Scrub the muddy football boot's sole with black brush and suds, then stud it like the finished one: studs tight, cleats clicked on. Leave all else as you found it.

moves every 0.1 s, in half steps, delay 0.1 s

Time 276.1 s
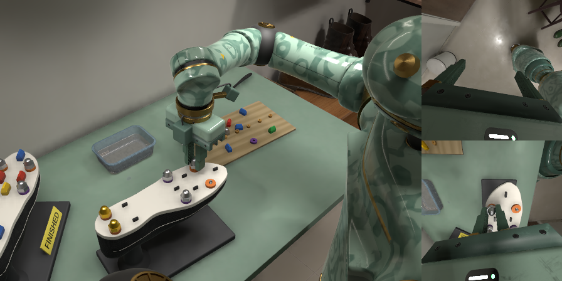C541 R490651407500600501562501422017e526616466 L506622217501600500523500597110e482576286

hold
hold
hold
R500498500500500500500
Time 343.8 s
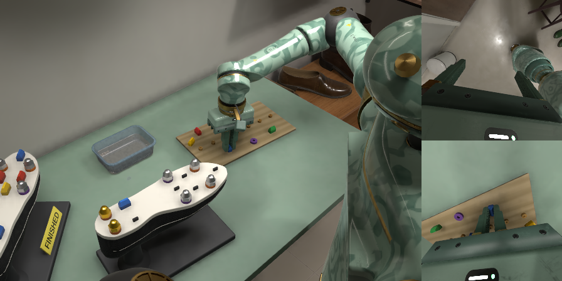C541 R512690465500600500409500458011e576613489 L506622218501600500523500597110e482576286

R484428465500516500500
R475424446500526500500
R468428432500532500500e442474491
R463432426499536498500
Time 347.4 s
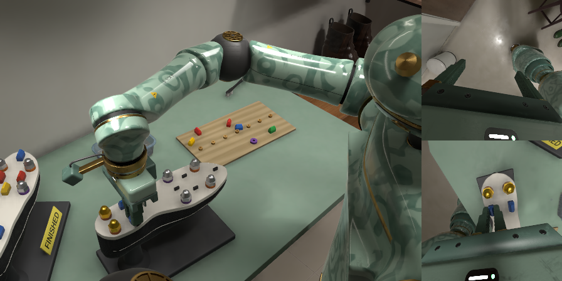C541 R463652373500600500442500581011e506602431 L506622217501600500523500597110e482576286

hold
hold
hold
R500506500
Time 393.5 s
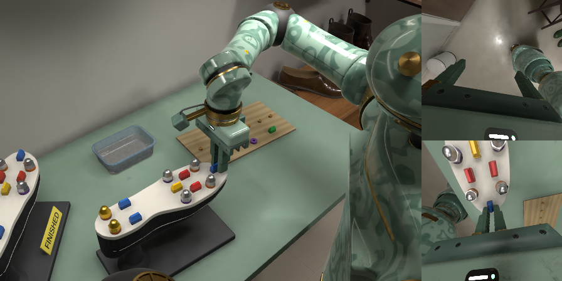C541 R502653408499600500442499581011e534604473 L506622217501600500523500597110e482576286

R500508500
R502498501
R502496501
hold
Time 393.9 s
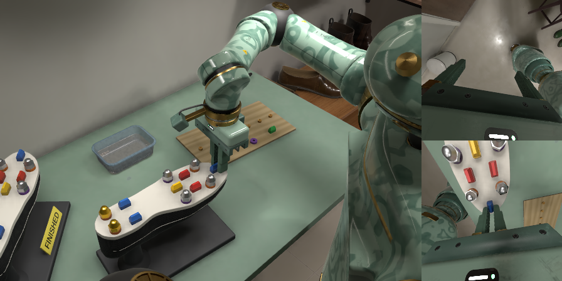C541 R502653408500600500442500581011e533604472 L506622217501600500523500597110e482576286

hold
R502498501
hold
hold
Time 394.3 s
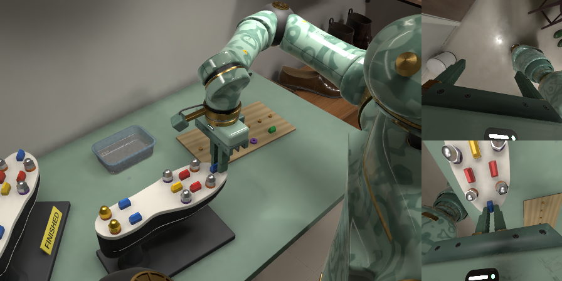C541 R502653408500600500442500581011e533604472 L506622217501600500523500597110e482576286

hold
hold
hold
hold
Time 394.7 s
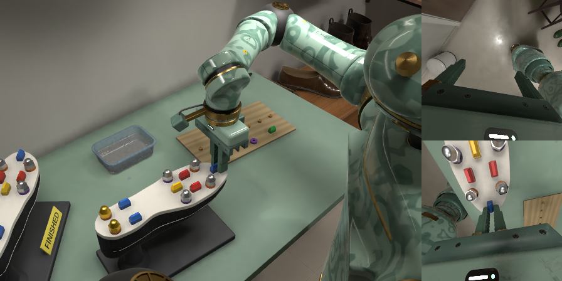C541 R502653408500600500442500581011e533604472 L506622217501600500523500597110e482576286

hold
R502500501500500500510
R502500501500500500507
hold
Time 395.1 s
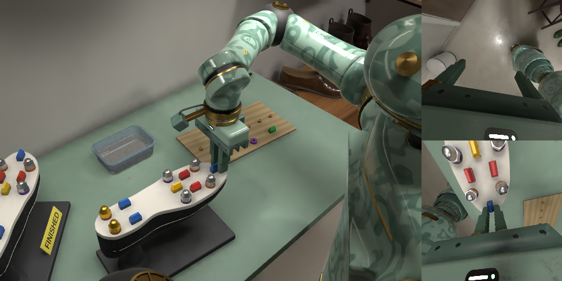C541 R503653408500600500442500581018e533604473 L506622217501600500523500597110e482576286

hold
R500496500
R500482500
R501466502500500500510
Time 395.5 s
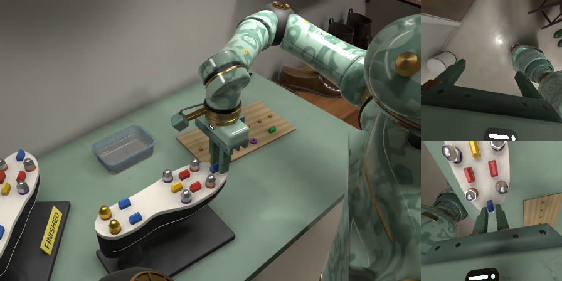C541 R502652408500600500442500581018e533604472 L506622218501600500523500597110e482576286

R505452520
R507446543500500500521
R511454569
R515466586500500500517
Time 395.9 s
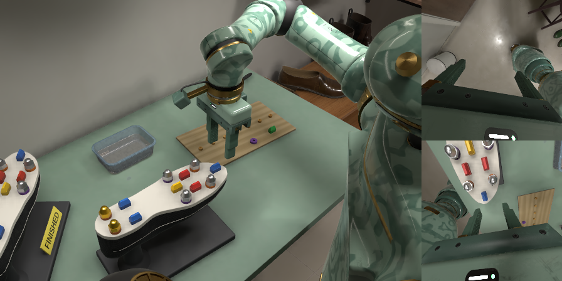C541 R504642416500600500442500581047e541598477 L506622217501600500523500597110e482576286

R516472591
R514474580500500500506
R510480558
R507488537
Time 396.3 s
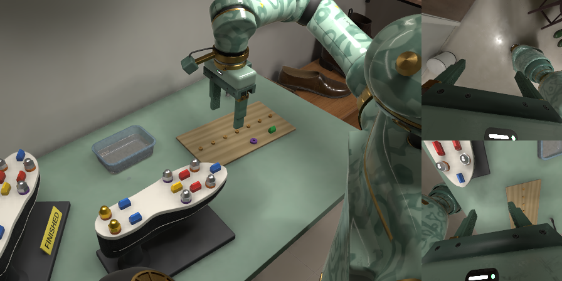C541 R507636433499600499442501581070e556597484 L506622218501600500523500597110e482576286

R504494517
hold
hold
hold
hold
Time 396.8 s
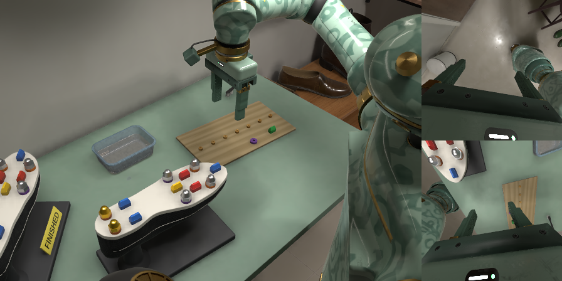C541 R507636435500600499442500581070e557597484 L506622217501600500523500597110e482576286

hold
R501500498
hold
hold
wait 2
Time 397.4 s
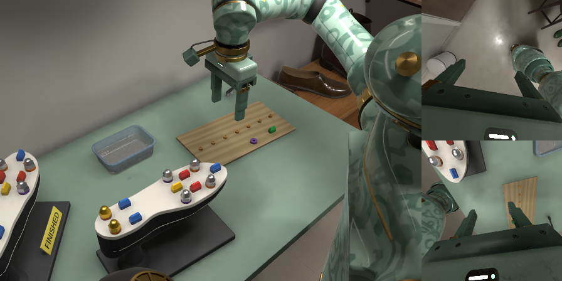C541 R507636435500600500442500581070e557597484 L506622217501600500523500597110e482576286

hold
hold
hold
hold
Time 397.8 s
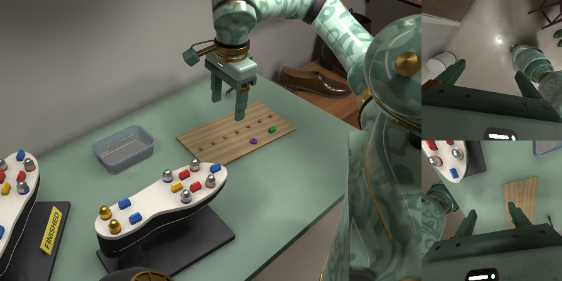C541 R507636435500600500442500581070e557597484 L506622217501600500523500597110e482576286

hold
hold
hold
hold
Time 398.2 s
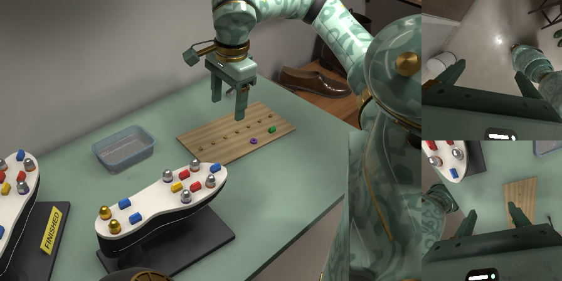C541 R507636435500600500442500581070e557597484 L506622217501600500523500597110e482576286

done
